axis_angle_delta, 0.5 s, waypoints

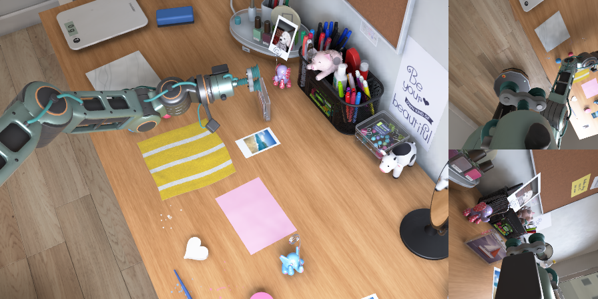R 735 -507 856, 49 -87 6, -13 -1 99, 40. L 556 -31 1124, 0 0 -100, 0 -100 0, 40. Camera -65 -769 1707, 55 25 -79, 33 -94 -7

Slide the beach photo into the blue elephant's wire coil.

right position: -1.8 2.5 0.8; rotation: 0.51 -0.58 -0.64 6.3
